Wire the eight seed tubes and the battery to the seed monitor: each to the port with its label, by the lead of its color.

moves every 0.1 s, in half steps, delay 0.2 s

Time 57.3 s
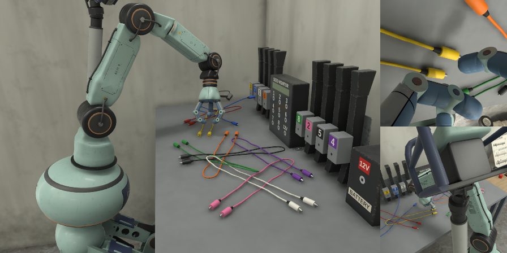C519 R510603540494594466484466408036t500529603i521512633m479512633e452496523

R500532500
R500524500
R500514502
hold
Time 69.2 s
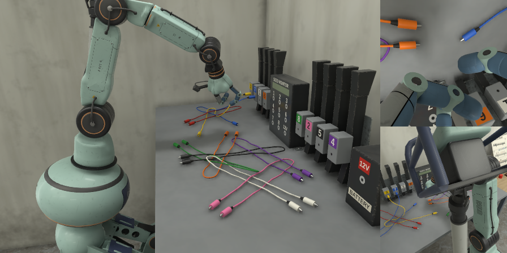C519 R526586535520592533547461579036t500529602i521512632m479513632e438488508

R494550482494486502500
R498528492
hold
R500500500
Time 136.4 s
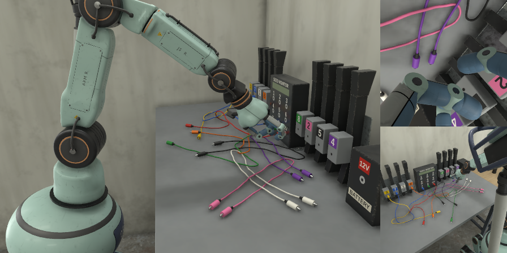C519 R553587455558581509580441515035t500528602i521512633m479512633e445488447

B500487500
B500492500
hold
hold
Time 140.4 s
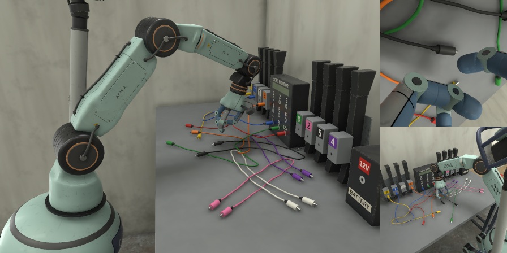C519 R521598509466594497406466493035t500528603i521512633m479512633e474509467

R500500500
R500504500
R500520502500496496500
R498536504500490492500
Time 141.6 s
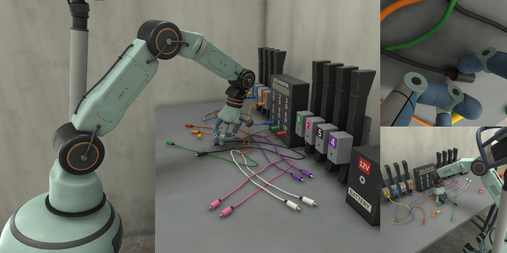C519 R521611510472596496405472484035t500528602i521512633m479512633e475511469

Ri488493503m512493503
Ri487492501m513492501
Ri485492498m514492498
Ri483490492m517490492
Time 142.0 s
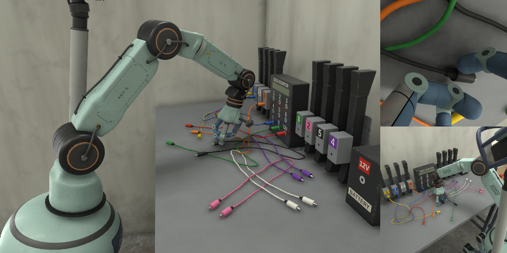C519 R521610510472596496405472485028t500528602i516509635m484509635e475511469

Ri483491490m517491491
Ri481492488m518493490
Ri482496488m517497490
hold
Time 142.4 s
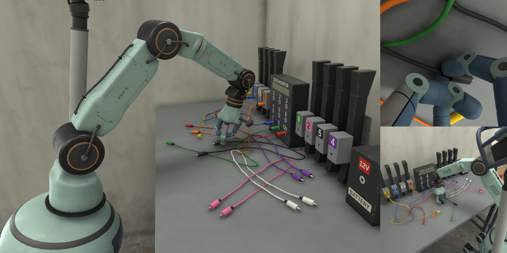C519 R521610510472596496405472485014t500528603i509500634m491500634e475511469

hold
R502472500
R502446500500502500500
R502452500500518500500
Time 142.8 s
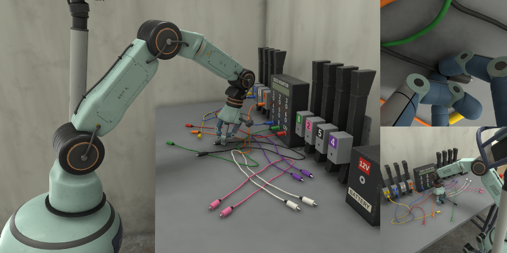C519 R521610510472596496405472485014t500528602i508499634m491499635e474510468

R502468498500536500500
R502476498500548500500
R502474498500556498500
R504474500500560498500
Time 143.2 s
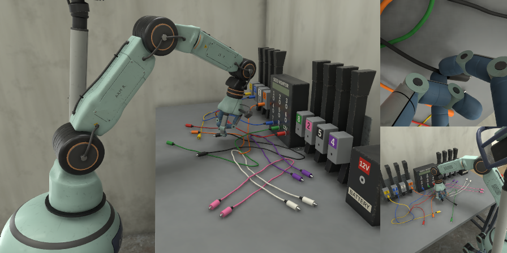C519 R521600510472596501404472502014t500528602i508499634m492499635e472507465

R506474500500560498500
R510474500500562500500
R512474500500562500500
R516478502498560498500
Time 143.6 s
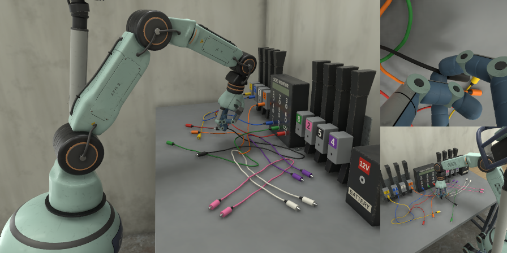C519 R522595511476596512414473544014t500528602i508499634m492499635e468502461

R518482502498560498500
R522484504500562498500
R524486504500560498500
R524488504498562500500
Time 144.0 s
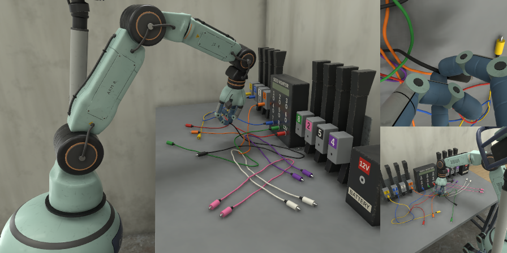C519 R526590511485597521443475578014t500528602i508499634m491499635e465500458

R522488504498562500500
R524488504500562498500
R524490504500560498500
R526492504498562500500
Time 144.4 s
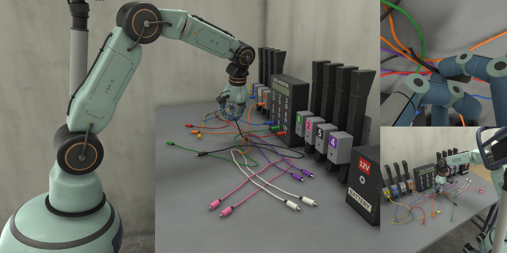C519 R532587513496597524485476596014t500528603i508499634m491499635e463498457

R526492506498562500500
R526492506500562500500
R524492504500562500500
R526494504498562500500
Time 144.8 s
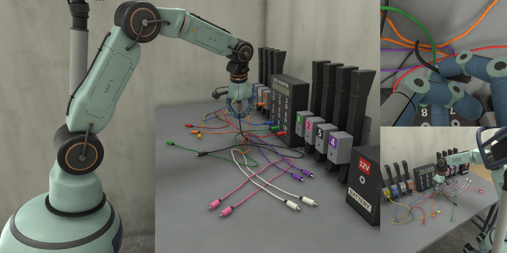C519 R538585514508597522534477591014t500528602i508499634m491499635e463498458

R526496506498562500500
R526496506500562500500
R526498504500562500500
R528500504500562500500
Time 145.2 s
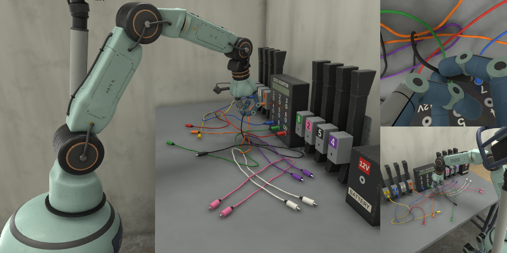C519 R544585515515598516568478570014t500528602i508499634m491499635e464500460

R526504506500558500500
R522506506500554500500
R522510504500548500500
R528516504500534500500
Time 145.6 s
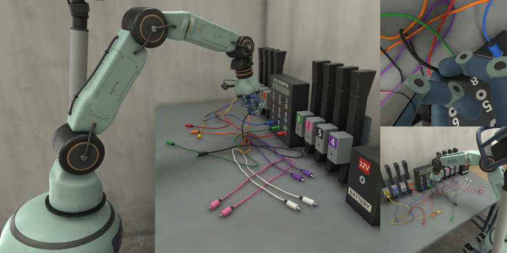C519 R549585516520598508592479533014t500528602i508499634m491499635e468503464

R534522505500520500500
R538518505
R536512503500502500500
R522506500
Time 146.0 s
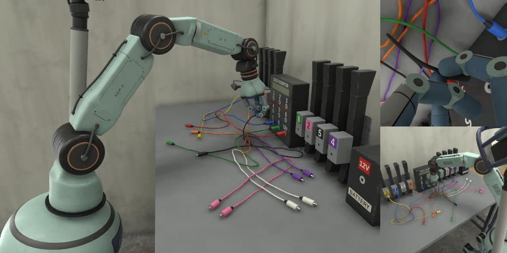C519 R556588517521598503597479512014t500528602i508499634m491499635e474509468

hold
hold
hold
hold
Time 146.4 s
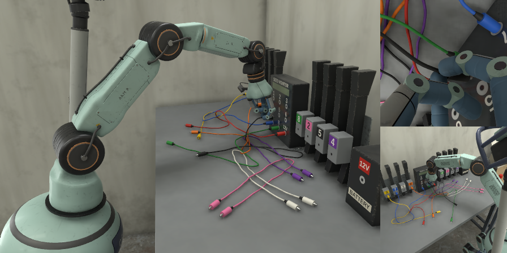C519 R560590517520598503597479512014t500528603i508499634m491499635e476512469

hold
hold
hold
R502498500500502494500
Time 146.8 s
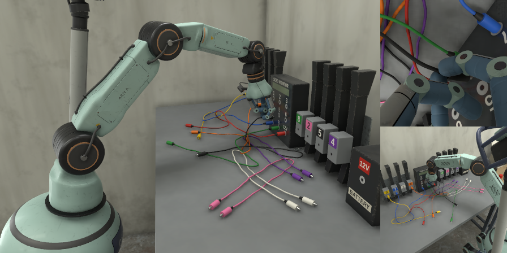C519 R560590517521598503597479512014t500528602i508499634m491499635e476512469

R504496500500502486500
R504494500500502484500
R506494498500502484500
R510496500
